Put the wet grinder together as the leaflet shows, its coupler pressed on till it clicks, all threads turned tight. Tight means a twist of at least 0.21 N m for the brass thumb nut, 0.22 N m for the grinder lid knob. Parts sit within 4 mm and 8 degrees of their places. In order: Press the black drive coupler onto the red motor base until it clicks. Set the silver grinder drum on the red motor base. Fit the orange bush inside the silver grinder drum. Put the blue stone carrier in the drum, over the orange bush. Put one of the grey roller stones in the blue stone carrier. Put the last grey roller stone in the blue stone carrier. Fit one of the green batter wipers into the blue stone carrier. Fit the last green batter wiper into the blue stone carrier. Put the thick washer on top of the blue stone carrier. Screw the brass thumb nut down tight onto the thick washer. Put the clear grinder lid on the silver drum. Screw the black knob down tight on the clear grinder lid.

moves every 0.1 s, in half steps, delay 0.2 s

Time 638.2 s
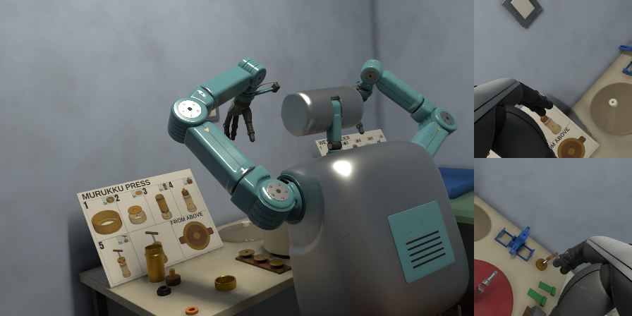C508 R595547674500600500445500583096t515488623i521606624m504606625e662548646 L500540626500600500555500417096t515512623i521394624m504394625e467518556

hold
E510500
E535500
E565500
E584500
E581500
E556500
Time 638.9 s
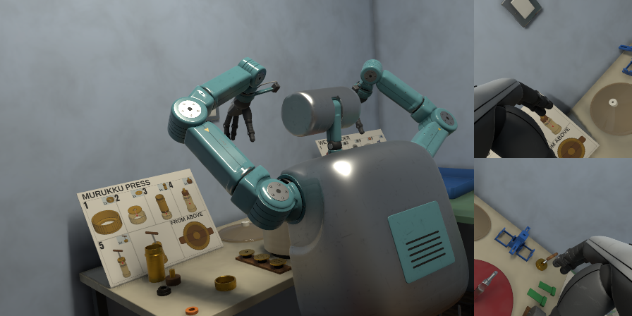C508 R595547674500600500445500583096t515488623i521606624m504606625e662548646 L500540626500600500555500417096t515512623i521394624m504394625e467518556

hold
hold
hold
hold
hold
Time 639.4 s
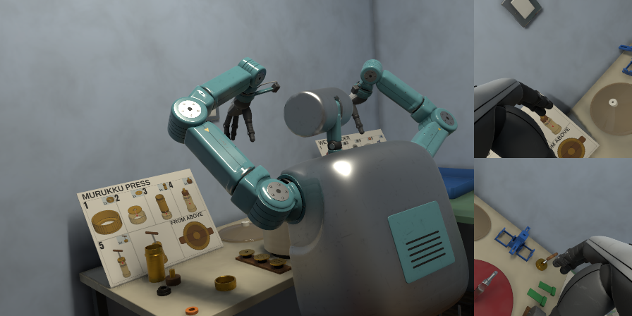C508 R595547674500600500445500583096t515488623i521606624m504606625e662548646 L500540626500600500555500417096t515512623i521394624m504394625e467518556

hold
E499500
E485500
E458500
E423500
E392500
E371500
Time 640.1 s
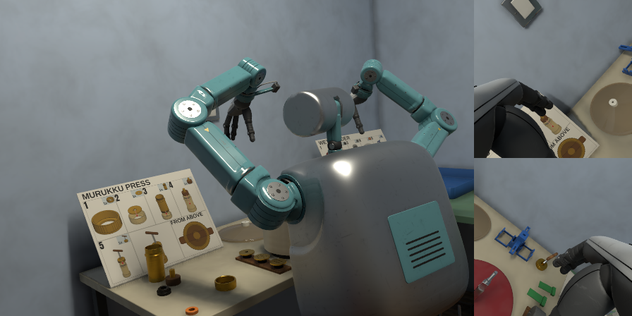C508 R595547674500600500445500583096t515488623i521606624m504606625e662548646 L500540626500600500555500417096t515512623i521394624m504394625e467518556

E365500
E373500
E395500
E429500
hold
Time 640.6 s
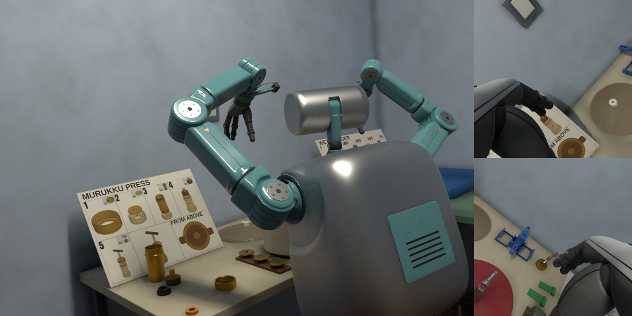C508 R595547674500600500445500583096t515488623i521606624m504606625e662548646 L500540626500600500555500417096t515512623i521394624m504394625e467518556

hold
hold
hold
hold
hold
hold
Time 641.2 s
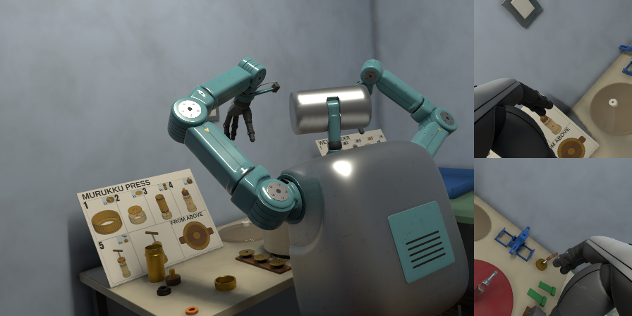C508 R595547674500600500445500583096t515488623i521606624m504606625e662548646 L500540626500600500555500417096t515512623i521394624m504394625e467518556

E511500
E536500
E567500
E593500
E602500
E589500
E559500
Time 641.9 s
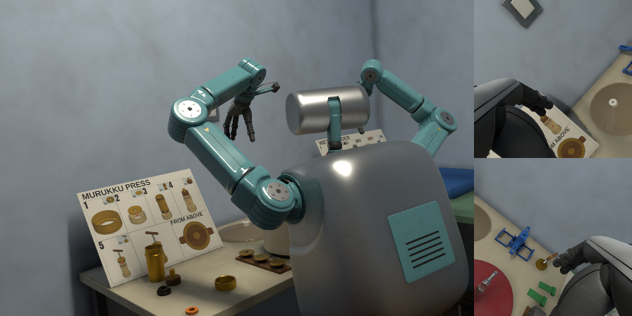C508 R595547674500600500445500583096t515488623i521606624m504606625e662548646 L500540626500600500555500417096t515512623i521394624m504394625e467518556

hold
hold
hold
hold
hold
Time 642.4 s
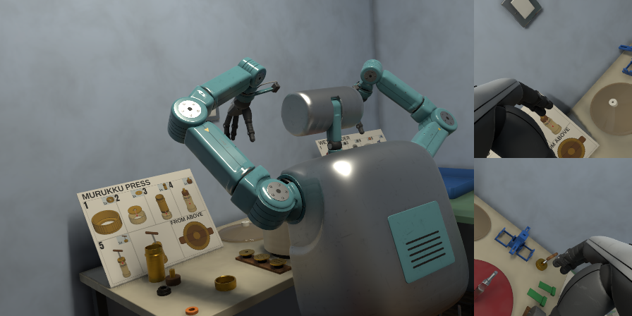C508 R595547674500600500445500583096t515488623i521606624m504606625e662548646 L500540626500600500555500417096t515512623i521394624m504394625e467518556

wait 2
Li499500500m500505500
Li497500500m500529496
Li496500500m501554477
Li495500500m502553460
Lm502533455
Lm501512470
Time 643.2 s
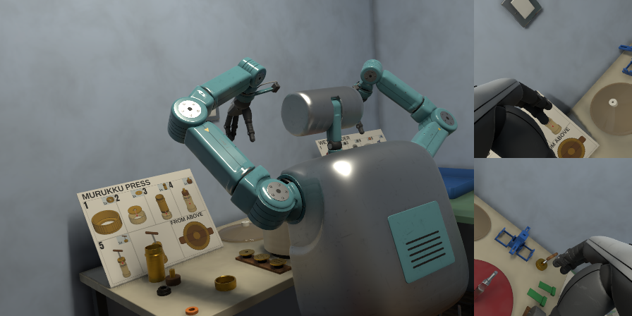C508 R595547674500600500445500583096t515488623i521606624m504606625e662548646 L500540626500600500555500417082t515512623i518395624m505436613e467518556

hold
hold
hold
R509504523t500505501i500495501m500494500 L473504489501496498500t500495502i500511502m500500499
R518508548t500511501i500489501m500489500 L447510479503494495500t500489501i500516500
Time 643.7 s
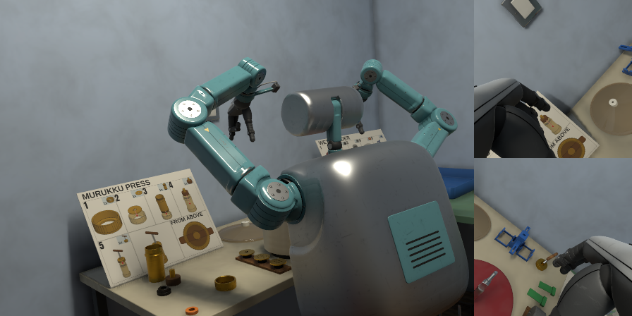C508 R595547674500600500445500583096t515488623i521606624m504606625e662548646 L500540626500600500555500417072t515512623i515395624m506457575e467518556

R527512571t500511501i500488501m500488500 L420514468506488492500t500488501i500516497
R531514583t500513500i500488500m500488500 L407516462507482490500t500488500i500512490
R535516588t500512500i500489500m500488500 L400516460509480489500i501512483e444538429
R534516585t500512500i500489500m500488500 L398518458509480489500e451538426
R529512572t500513500i500489500m500488500 L396516457509478489500t500500497i500503492
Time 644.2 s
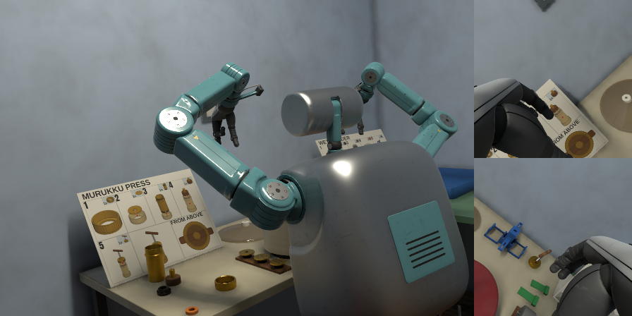C508 R601550689500600499444500583074t515502624i521590626m504592625e662551647 L483543620506600505564500423047t515498627i515416619m506457574e454526543

R524508554t500512500i500489500m500488500 L396518457509478489500t500496493i500501498
R513506531t500510500i500488500m500488500 L398518458511480491500t501490486
Rt500509500i500489500m500489500 L398518458511480491500t500489486
Rt500508500i500494500m500495500 L399518457511480491500t501489498i501506499m500500499
Rt500503500i500496500m500496500 L399518457511478491500t499504503i500500501m500499500e486544438
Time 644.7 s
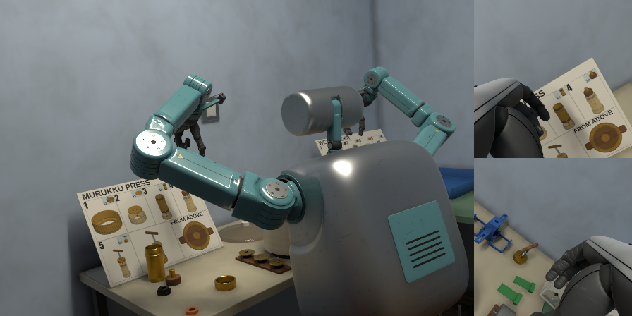C508 R607552704500600500445500583038t515520624i521573626m504573625e661552648 L457547609513598516577500436034t516488616i516423607m506457574e444539525

Rt500503500 L401518458512478493500t500500495i500499500e491540441
Rt500505499i500495499m500497499 L400518460513478494500t499496496i500503499m500500499e495536446
Rt500502500i500499500m500499500 L401518458513480494500t499501496i500499500m500501500
Ri500501500 L399518457512480493500t499501499i500499500
L398518458513480494500t500501497i499497501m500500501
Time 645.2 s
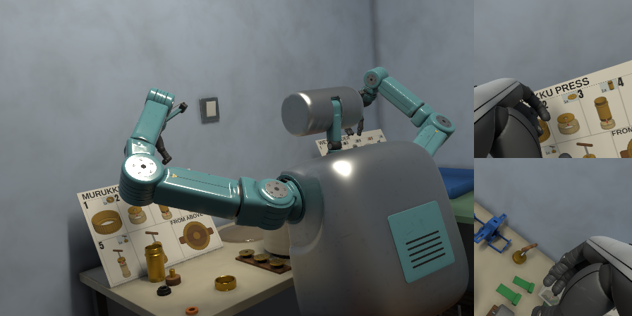C508 R607552703500600500445500583024t515527624i521566625m504567625e661552648 L431551599516594530587500452027t516483610i516426607m506456574e442549511

Ri500501500 L400518460513478494500
L401518458515478496500i500499500
L401518458515478496500
L403520457514480497500t500500499
L408518461514480497500
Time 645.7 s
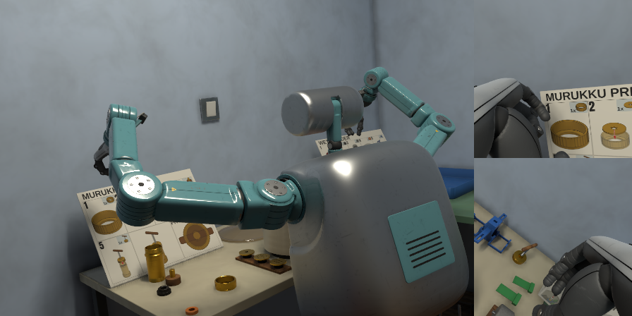C508 R607552703500600500445500583026t515527624i521567625m504567625e661552648 L405556588515589544595500468029t516484607i516423608m506457574e442557503

L421514467510486499500
L439510476506490499500
L466506487
hold
hold
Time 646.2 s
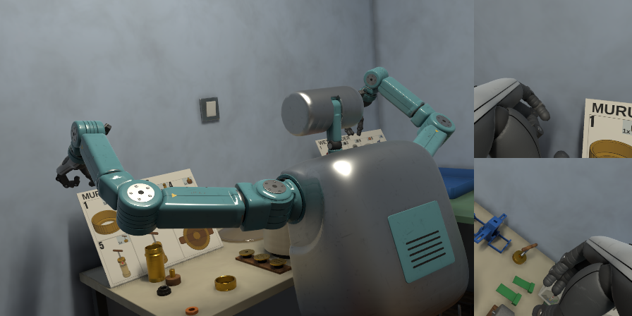C508 R607552703500600500445500583026t515527624i521567625m504567625e661552648 L384559580511584553598500481029t516484607i516423607m506457574e442559502

hold
hold
R499500502
L500500500e505492496
Re503492495 L500502500e503488492
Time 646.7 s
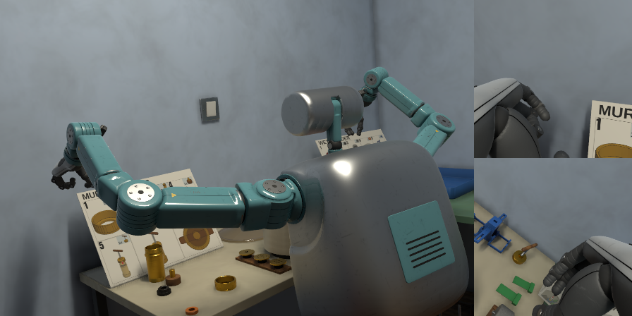C508 R607552703500600500445500583026t515527624i521567625m504567625e661552648 L384560580510584553598500481029t516484607i516423607m506457574e442559502

R500502500e507488493 Le504488491
Re510486492 Le504486491
Re511486491 Le505482489
Re512482489 Le506478487
Re513478487 L499504502e507474486
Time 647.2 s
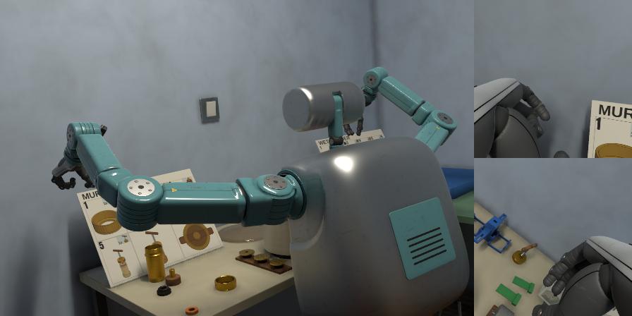C508 R606552703500600500445500583026t515527624i521567625m504567625e663549647 L384560580510584553598500481029t516484607i516423607m506457574e443555500

Re514474486 Le507470486
R500502500e514472486 L500502500e507466486
R500504500e516470484 Le510464485
Re516468484 Le509462487
Re513466484 Le508462488
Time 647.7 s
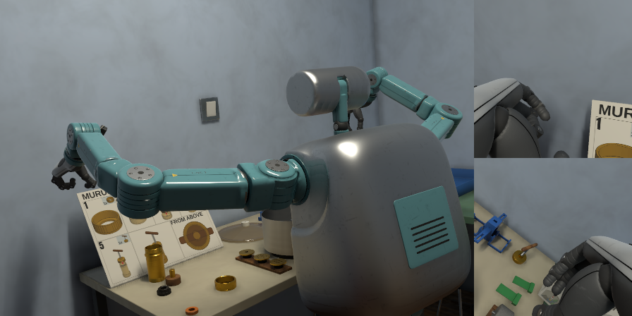C508 R606553704500600500445500583026t515527624i521567625m504567625e666542643 L384560580510584553598500481029t516484607i516423607m506457574e445547496

Re512466486 Le508462488
R500500500e512466486 L500500500e507464490
Re511468488 Le506464492
Re509468489 Le504466493
Re509468489 L500498500e506466494
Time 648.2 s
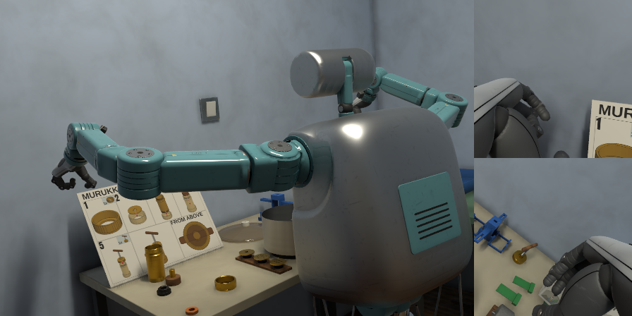C508 R606552704500600500445500583026t515527624i521567625m504567625e669533639 L384560580510584553598500481029t516484607i516423607m506457574e447538494

Re509468489 Le506466494
R500498500e506472492 Le505470496
Re504476493 Le502476497
Re503482495 L500500500e502482497
R500498500e502486497 Le502486497
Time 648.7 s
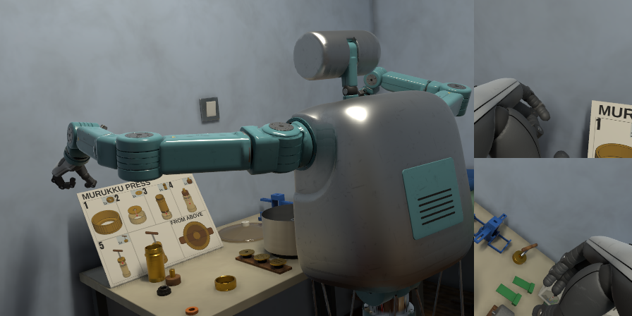C508 R606553703500600500445500583026t515527624i521567625m504567625e671526637 L384560580510584553598500481029t516484607i516423607m506457574e448530493

Re502492497 Le501490498
hold
hold
hold
hold
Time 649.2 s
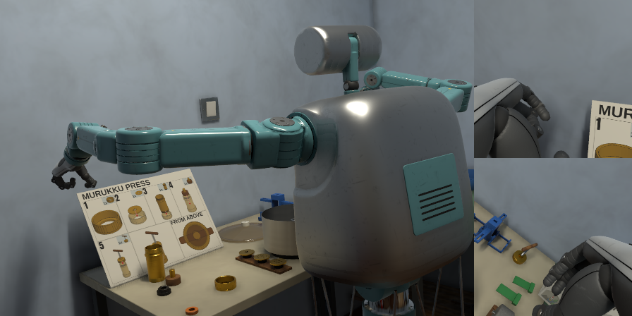C508 R606552703500600500445500583026t515527624i521567625m504567625e672524637 L384560580510584553598500481029t516484607i516423607m506457574e449527493

hold
B499494504
B499483512
B498471521
B498461529
B497451536
B497444541
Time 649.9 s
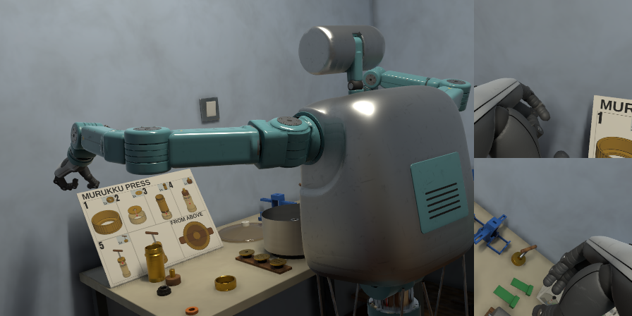C508 R606552709500600500441500581026t515527624i521567625m504567625e675524647 L390560576508584554599500485029t516484607i516423607m506457574e461527491

L502498501 B497439545
B498436547
B498435548
B497436546
B497440544
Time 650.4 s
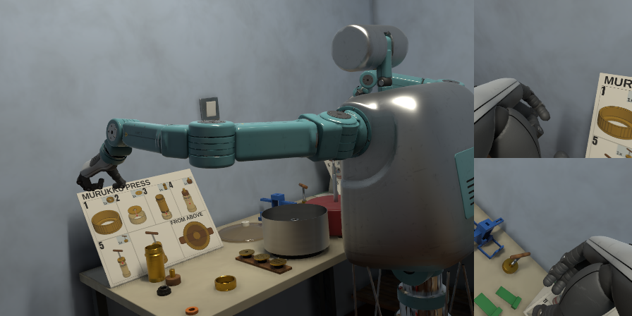C508 R604552728500600500429500570026t515527624i521567625m504567625e682524680 L412560561499584554600500502029t516484607i516423607m506457574e497527489

B498446540
B498454534
B498464527
B498474519
B499486511
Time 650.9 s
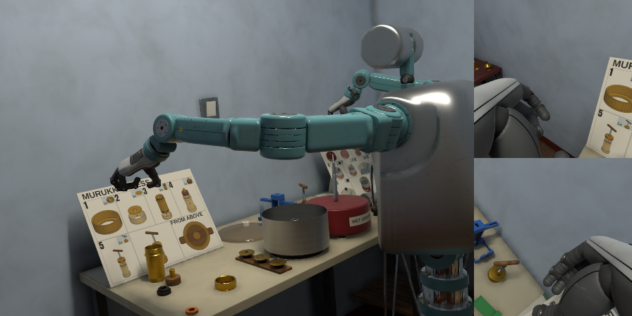C508 R599553746500600500419500558026t515527624i521567625m504567625e683524708 L434560552491584553599500517029t516484607i516423607m506457574e527527493

hold
hold
hold
hold
hold
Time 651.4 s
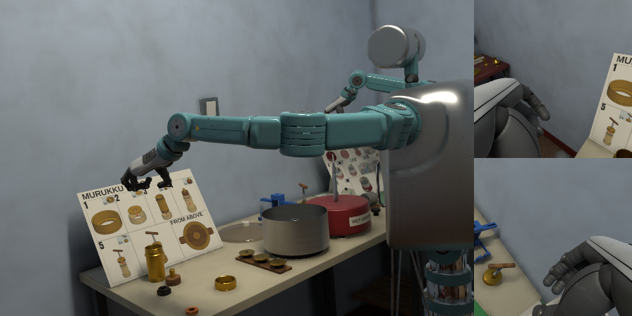C508 R597552748500600500417500556026t515527624i521567625m504567625e683524711 L438560550490584553598500520029t516484607i516423607m506457574e531527494

hold
hold
L502530499
L502562496
L503590493
